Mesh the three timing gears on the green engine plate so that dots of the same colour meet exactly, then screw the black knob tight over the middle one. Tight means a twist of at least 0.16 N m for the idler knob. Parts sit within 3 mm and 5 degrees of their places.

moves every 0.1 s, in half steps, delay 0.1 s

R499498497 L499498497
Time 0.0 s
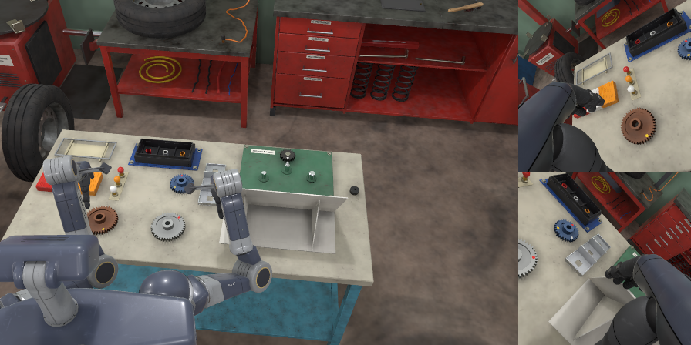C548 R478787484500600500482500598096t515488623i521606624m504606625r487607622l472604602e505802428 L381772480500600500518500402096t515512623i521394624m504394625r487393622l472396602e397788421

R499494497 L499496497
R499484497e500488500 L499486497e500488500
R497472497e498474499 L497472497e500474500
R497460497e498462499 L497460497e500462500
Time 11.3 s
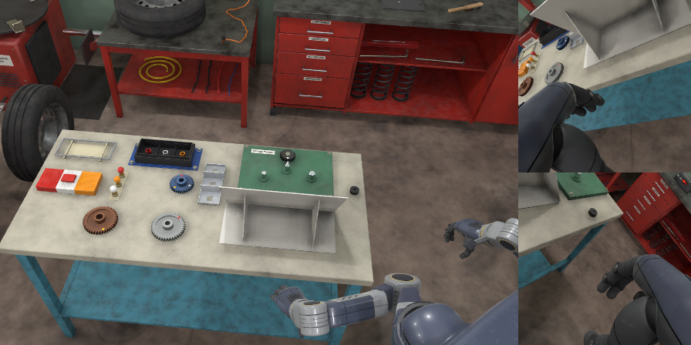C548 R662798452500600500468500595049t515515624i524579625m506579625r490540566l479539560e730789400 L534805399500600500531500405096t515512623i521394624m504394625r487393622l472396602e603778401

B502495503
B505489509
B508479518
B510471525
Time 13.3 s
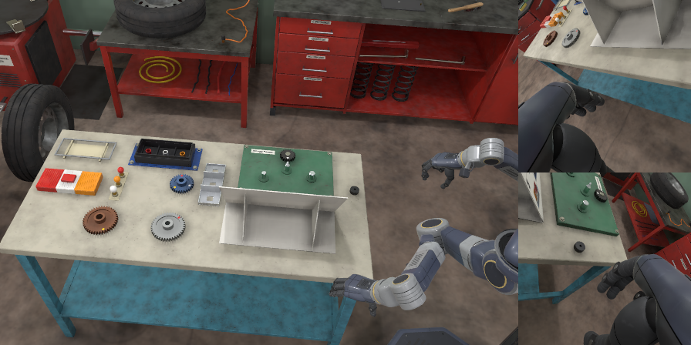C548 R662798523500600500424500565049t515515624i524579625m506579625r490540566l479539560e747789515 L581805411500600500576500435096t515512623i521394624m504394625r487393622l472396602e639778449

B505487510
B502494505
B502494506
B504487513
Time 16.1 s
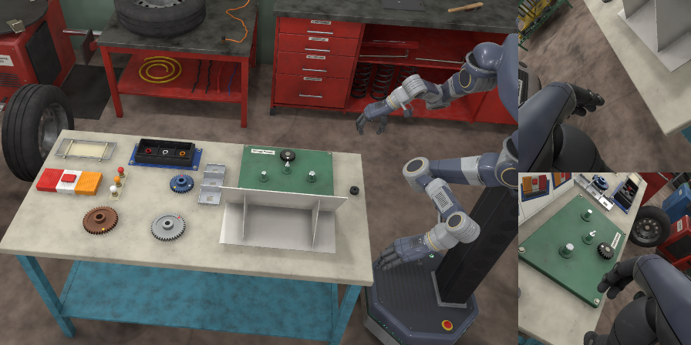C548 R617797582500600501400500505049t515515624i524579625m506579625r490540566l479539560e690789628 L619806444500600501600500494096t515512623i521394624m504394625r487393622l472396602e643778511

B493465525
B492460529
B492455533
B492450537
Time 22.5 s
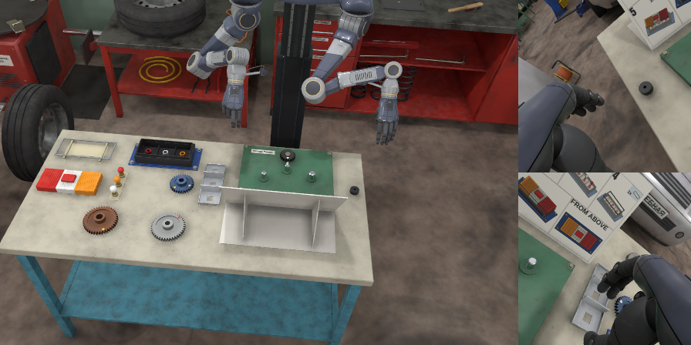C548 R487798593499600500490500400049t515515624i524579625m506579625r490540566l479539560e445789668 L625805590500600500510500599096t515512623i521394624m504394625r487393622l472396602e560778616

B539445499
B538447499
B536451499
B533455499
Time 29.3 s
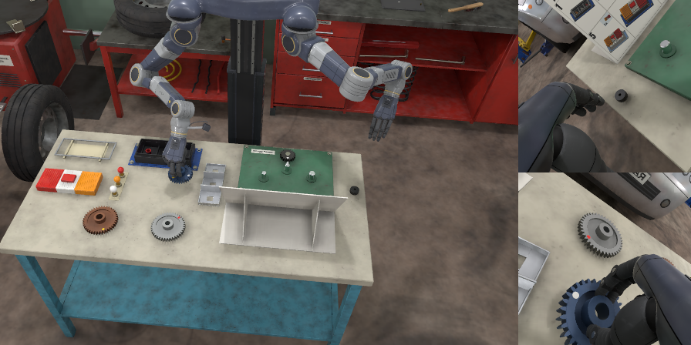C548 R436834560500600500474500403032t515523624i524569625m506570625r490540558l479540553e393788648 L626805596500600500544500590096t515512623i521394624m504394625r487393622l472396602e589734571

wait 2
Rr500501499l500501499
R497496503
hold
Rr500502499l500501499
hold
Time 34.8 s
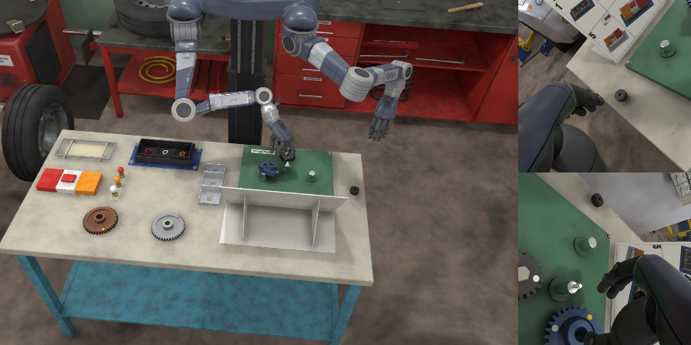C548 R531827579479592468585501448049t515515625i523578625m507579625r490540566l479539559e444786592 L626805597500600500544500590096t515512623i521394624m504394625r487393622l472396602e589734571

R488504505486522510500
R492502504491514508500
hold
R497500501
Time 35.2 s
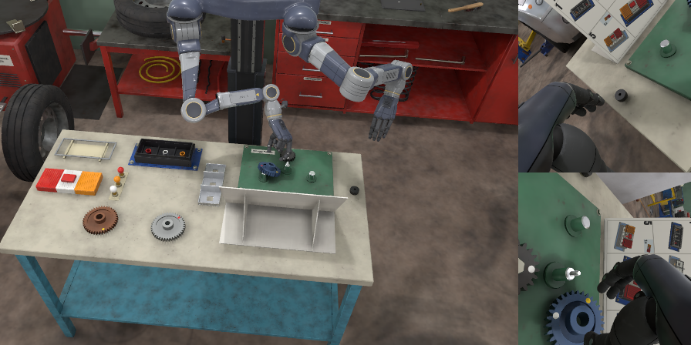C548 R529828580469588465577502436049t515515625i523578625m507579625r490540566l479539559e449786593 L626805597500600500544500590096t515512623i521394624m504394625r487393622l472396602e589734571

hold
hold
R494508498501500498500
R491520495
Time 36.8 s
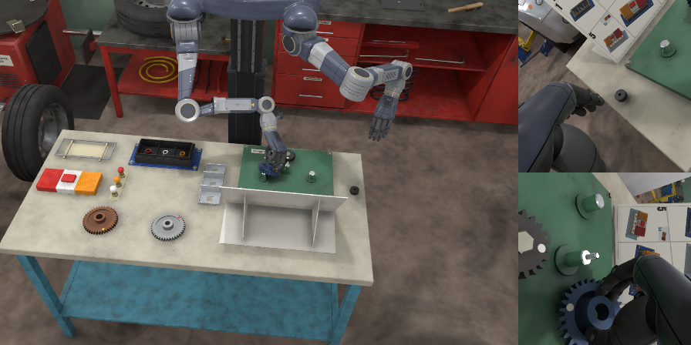C548 R524839575470589465577501436035t515520625i524569626m507570625r490540566l479539559e442788595 L626805597500600500544500590096t515512623i521394624m504394625r487393622l472396602e589734571

Rt503536488i498485495m499485494l501500497
Rr500500497
Ri498484495m500484494r500500497l501501497
R497496501
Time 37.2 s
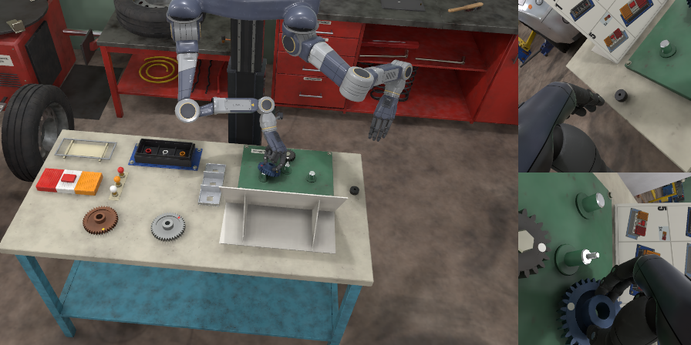C548 R524839575469589465577501436032t515523624i524570625m506570625r490540563l479539556e442788595 L626805597500600500544500590096t515512623i521394624m504394625r487393622l472396602e589734571

R497492501r500500497l500500498
R497482501506500495500m499484494r500500497l500500498
R498472499512500489500
R496466499518500483500r500501497l500501498
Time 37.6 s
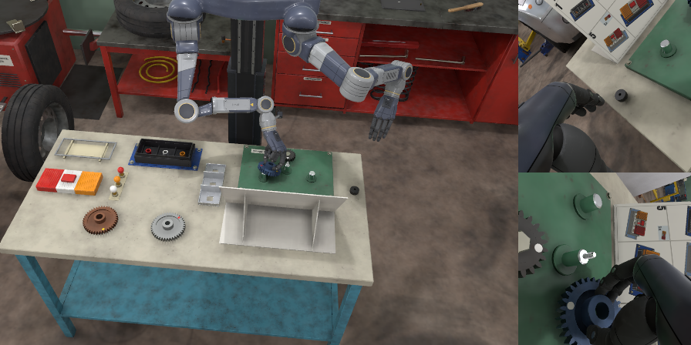C548 R524837575471590468577502436032t515523624i524570625m507570625r491540559l479540554e441788595 L626805596500600500544500590096t515512623i521394624m504394625r487393622l472396602e589734571

R496460501521500479500
R496460501521500479500
R496462499521500479500i498483495r499501499l500501499
R496464499523500480500
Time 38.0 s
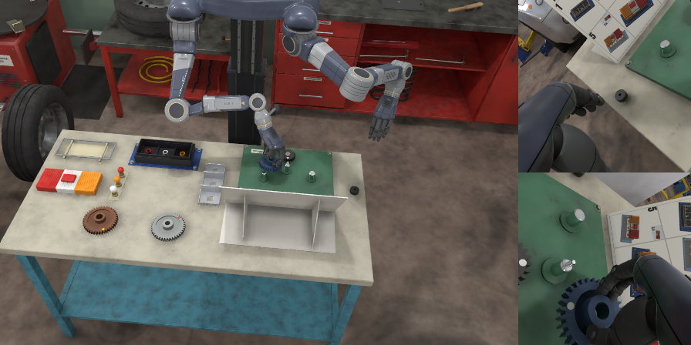C548 R524830575485597483577501436032t515523624i524570625m507570625r491541557l479541552e434789596 L626805596500600500544500590096t515512623i521394624m504394625r487393622l472396602e589734571

R496466499523500480500e472496504
R496472499518500483500r500501499e477496501
R496478499512500487500e485498502
R497486501e494500500
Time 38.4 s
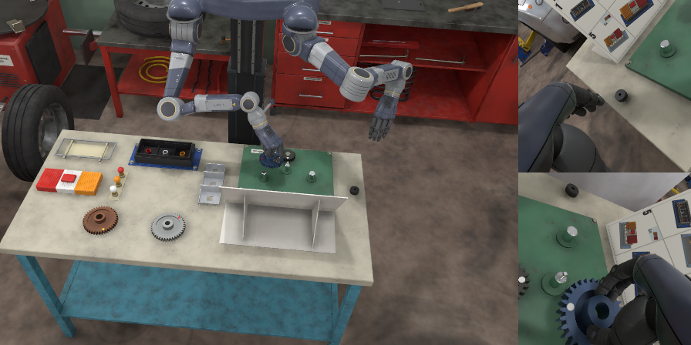C548 R524825575498600498577500436032t515523624i525569625m507570625r490542556l478541551e427788597 L626805596500600500544500590096t515512623i521394624m504394625r487393622l472396602e589734571

Re499498497
hold
hold
R517494505500490500500
R541496511500478500500
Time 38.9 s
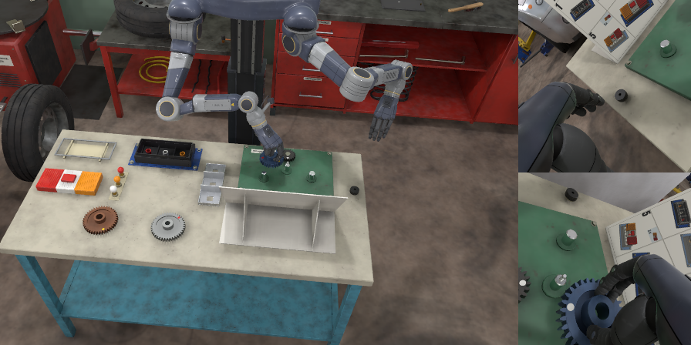C548 R524824575500600500577500437032t514523624i525569625m507570625r490542556l478541551e427788596 L626805596500600500544500590096t515512623i521394624m504394625r487393622l472396602e589734571

R564500516500468500500
R574506517500462500500
R557512513501470498500e539476470
R531514510499482497500e521486486
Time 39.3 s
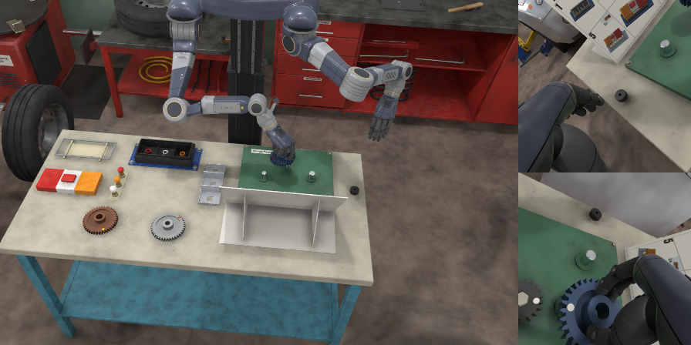C548 R538826578499600500590501457032t514523624i525569625m507570625r490542556l478541551e437783589 L626805596500600500544500590096t515512623i521394624m504394625r487393622l472396602e589734571

R509508505
Rt505533489r500501499
R497496503500500500500
hold
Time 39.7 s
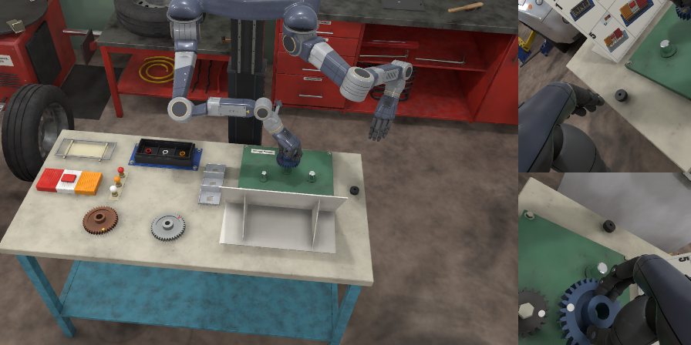C548 R541828578500600500592500462032t515523624i525569625m507570625r490543556l478541551e438782589 L626805597500600500544500590096t515512623i521394624m504394625r487393622l472396602e589734571

R499496502
R497502501
R497508501
R497516503
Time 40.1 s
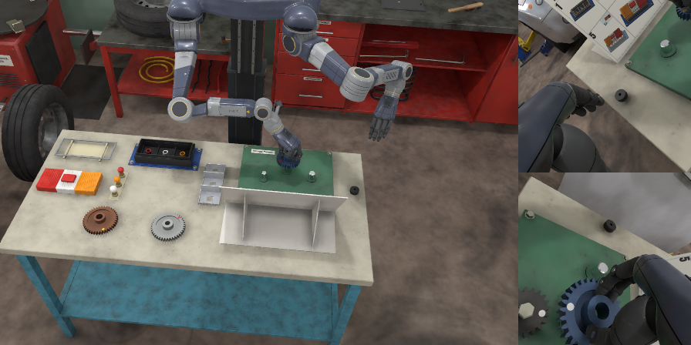C548 R541829578499600500592500462032t515523624i525569625m507570625r490543556l478541551e438783589 L626805596500600500544500590096t515512623i521394624m504394625r487393622l472396602e589734571

R499520504
R499522504
R499520502500500500500
R499520502
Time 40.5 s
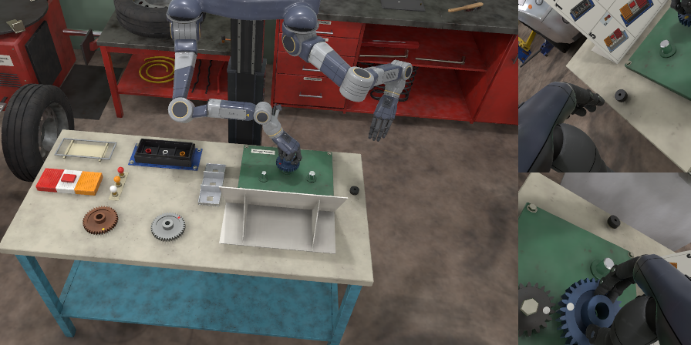C548 R541834578499600500592501462032t515523624i525569625m507570625r490543556l478541551e438784590 L626805596500600500544500590096t515512623i521394624m504394625r487393622l472396602e589734571

R497520503
R499520504
R499518502
R499514502
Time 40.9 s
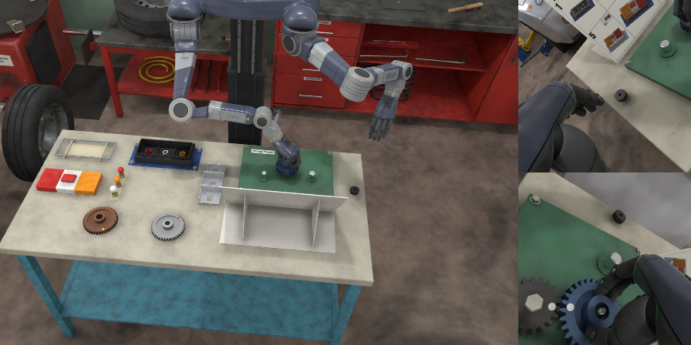C548 R541839578499600500592501462032t515523624i525569625m507570625r490543556l478541551e438786592 L626805596500600500544500590096t515512623i521394624m504394625r487393622l472396602e589734571

R499508504
hold
R497498501
hold
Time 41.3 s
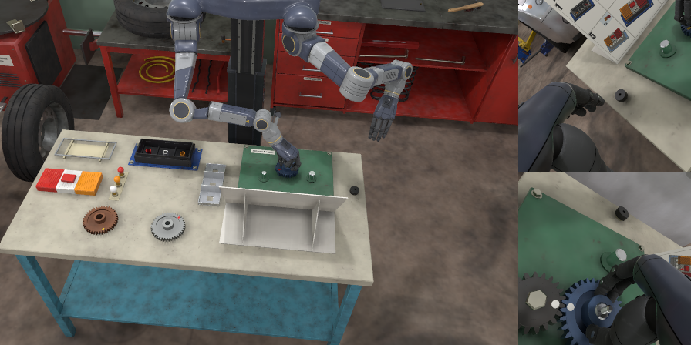C548 R541842578499600500592501462032t515523624i525569625m507570625r490543556l478541551e439787593 L626805596500600500544500590096t515512623i521394624m504394625r487393622l472396602e589734571

hold
R499500502t501517496i498491498m500492497
Rt500499500i500499500m500499500
Rt500499500i500502500m500502500
Rt500498500i500503500m500503500
R497500503t500497500i500504500m500504500
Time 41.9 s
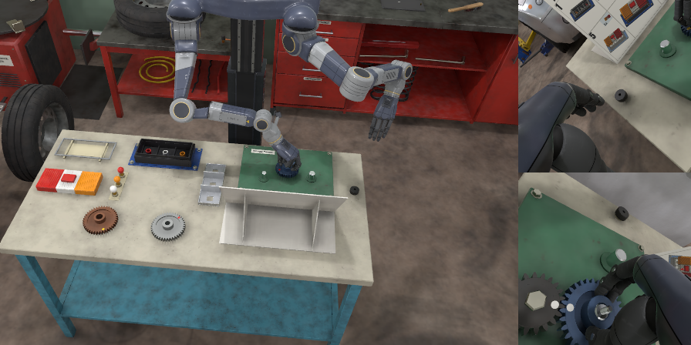C548 R541842578499600500592501462036t515521624i525571625m507572625r490543556l478541551e439787593 L626805597500600500544500590096t515512623i521394624m504394625r487393622l472396602e589734571

R497496503t500492500i500507500m500507500r500499502l500499502
R497478503t500491500i500506500r500496503l501497503e500490487
R496456501t500491500i499506500r500498506l500498505
R487434496t500498500r500499504l500499503
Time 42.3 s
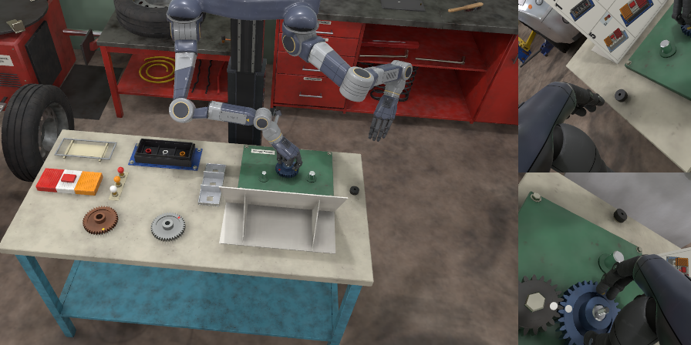C548 R541839578500600500592500462049t515514624i525577625m507578625r490540558l479539553e438786592 L626805597500600500544500590096t515512623i521394624m504394625r487393622l472396602e589734571

R472422489500502500500t500502500r500500503l500500502
R444438476500506500500r500500502l501500502
R418462462500508500500r500500502e432492504
R401482455502508501500r500500502e418494514
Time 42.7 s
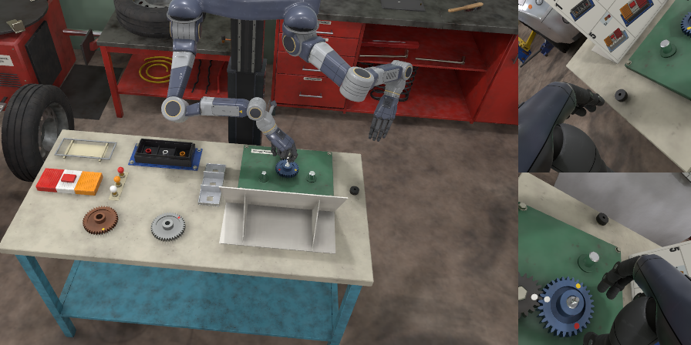C548 R530825573500600500591500458049t515515624i524579625m507579625r490540563l479539557e428783590 L626805597499600500544500590096t515512623i521394624m504394625r487393622l472396602e589734571

R395494453502508501500r500500502l500500502e418498527
R393500452500510500500r500500502e420498534
R393500452499510502500r500500502e425492533
R396500451499510502500l500500501e431488533
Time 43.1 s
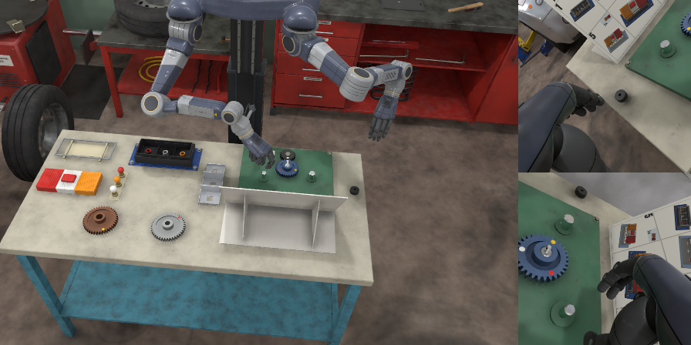C548 R507824561500600500588500452049t515515624i524579625m507579625r490540565l479539559e410782597 L626805597500600500544500590096t515512623i521394624m504394625r487393622l472396602e589734571

R396500451500510500500
R394500450500510500500
R394500450501510503500
R397498447501510503500
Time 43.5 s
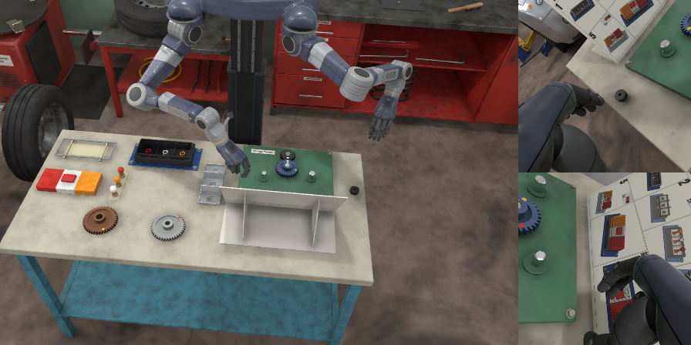C548 R485824550500600500584500445049t515515624i524579625m507579625r490540566l479539560e397780606 L626805597500600500544500590096t515512623i521394624m504394625r487393622l472396602e589734571

R398498445500510500500e461476519
R401498442500510500500
R402498438500510500500
R405498435500510500500
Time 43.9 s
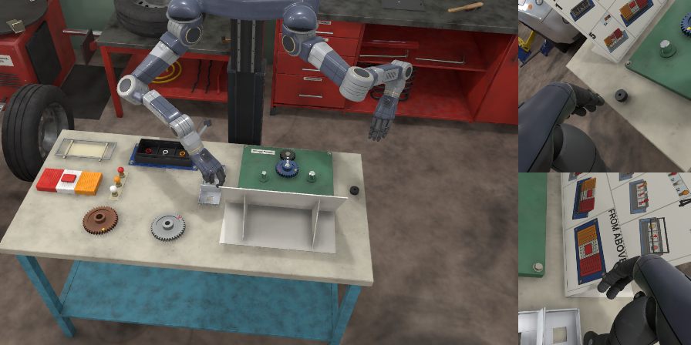C548 R463824537500600500579500439049t515515624i524579625m507579625r490540566l479539560e390775609 L626805597500600500544500590096t515512623i521394624m504394625r487393622l472396602e589734571

R408500434500510500500
R409500430500510500500
R412500426498510499500e500476473
R416502428497510501500
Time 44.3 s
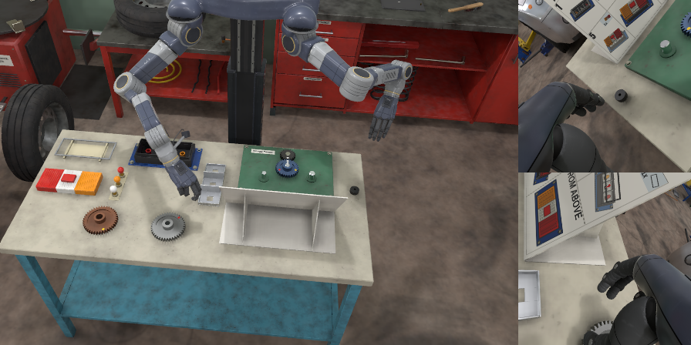C548 R446824523500600501575500434049t515515624i524579625m507579625r490540566l479539560e389773607 L626805597500600500544500590096t515512623i521394624m504394625r487393622l472396602e589734571

R419510431499508502500
R437532447500506500500
R457550464498506499500
R478552485
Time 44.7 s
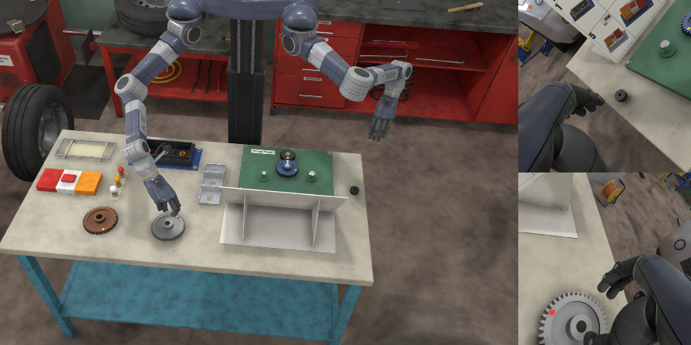C548 R431829509500600501572500430049t515515624i524579625m507579625r490540566l479539560e392769600 L626805596500600500544500590096t515512623i521394624m504394625r487393622l472396602e589734571

R492540498
R499522502
hold
R499500502
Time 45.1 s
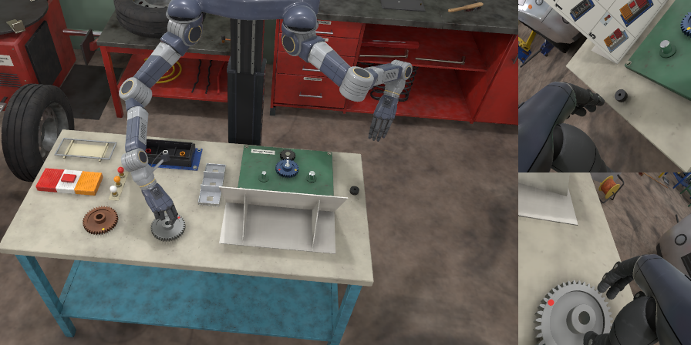C548 R429837507500600500571500429049t515515624i524579625m507579625r490540566l479539560e396772599 L626805597500600500544500590096t515512623i521394624m504394625r487393622l472396602e589734571

hold
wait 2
R501496504
hold
hold
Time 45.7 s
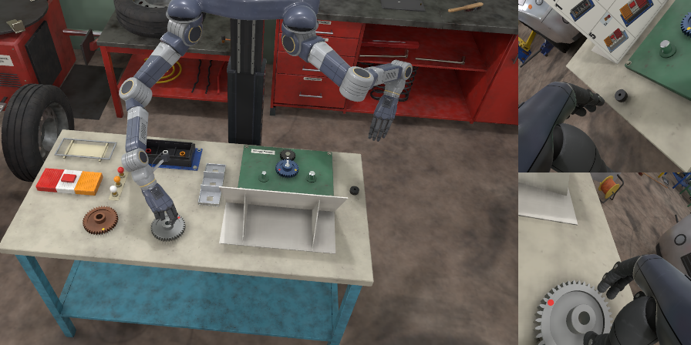C548 R429837507500600500571500429049t515515624i524579625m507579625r490540566l479539560e396772599 L626805596500600500544500590096t515512623i521394624m504394625r487393622l472396602e589734571

hold
R497516501
R497532501
R499548502e518508489
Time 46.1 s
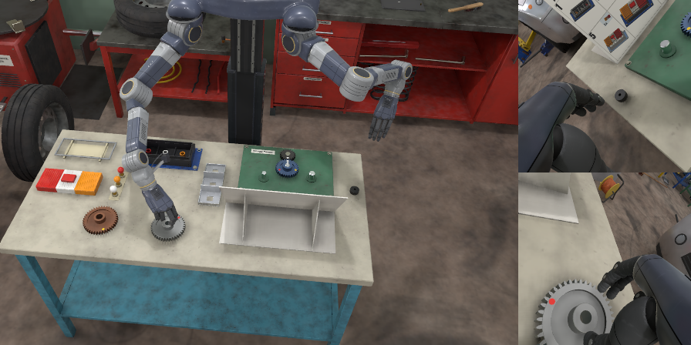C548 R429839507500600500571500429049t515515624i524579625m507579625r490540566l479539560e396772599 L626805597500600500544500590096t515512623i521394624m504394625r487393622l472396602e589734571

R497554501500500500500t500504500i500496500m500495500e521510488
R497540503t500505500i500495500
R499522504t500505500i500495500m500495500
R499508502t500504500i500495500m500495500
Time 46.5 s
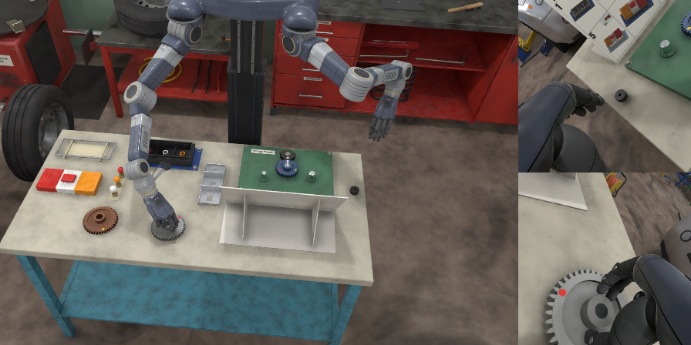C548 R429849507500600500571500429042t515518624i524575625m507574625r490540566l479539560e400775597 L626805596500600500544500590096t515512623i521394624m504394625r487393622l472396602e589734571

Rt500504500i500495500m500495500
Rt500504500i500495500m500495500
Rt500501500i500499500m499500500
Rt501511498i499495499m499494498r500500499l500500499
Rt502524493i499489497m499488495r500500497l501500497
Rt502528491i499486496m500486494
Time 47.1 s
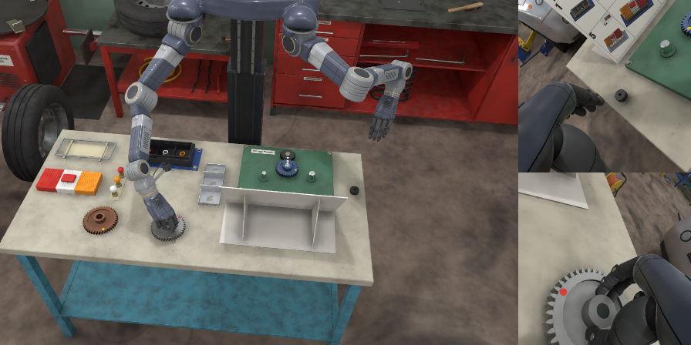C548 R429849507500600500571500429035t515521625i524571626m506571626r490540566l478539559e401775597 L626805597500600500544500590096t515512623i521394624m504394625r487393622l472396602e589734571

Rt502521494i499489497m500489496r500500497l501501497
Rt501522494i498488497m500488496r500500497l501501497
R499492502
R499482504r500500497l500500498
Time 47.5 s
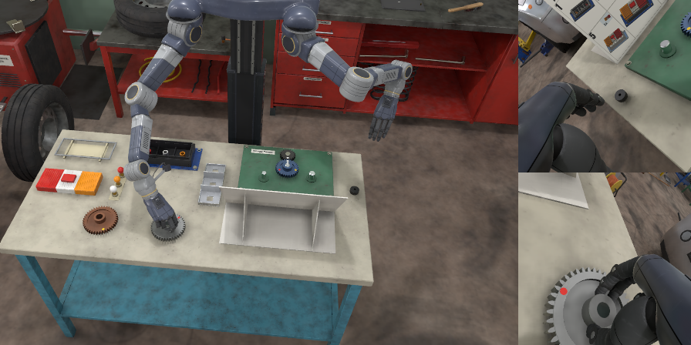C548 R429849507500600500571500429032t515523624i524570625m506570625r490540562l479540556e401775597 L626805596500600500544500590096t515512623i521394624m504394625r487393622l472396602e589734571

R499456502500500500500t502524493i498487497m500487496r500500497l500500498
R499432502t502527491i498486496m500486495l500500498
R499428502t503530490i498484496m500484494r499501498l500501498
R499444504t503532489
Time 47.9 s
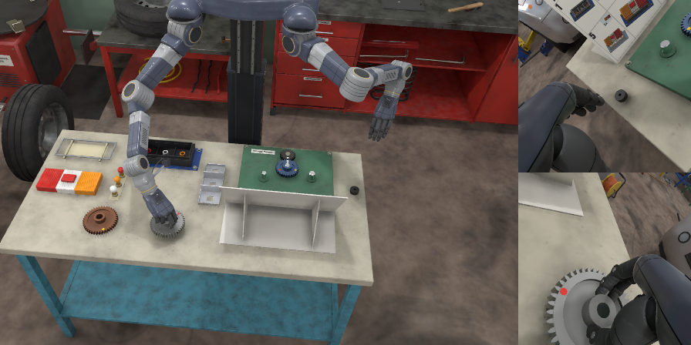C548 R429842507500600500571500429032t515523624i524570625m506569625r491540558l479540553e397773598 L626805596500600500544500590096t515512623i521394624m504394625r487393622l472396602e589734571

R499468502i498483495
Rr500501499l500501499
hold
hold
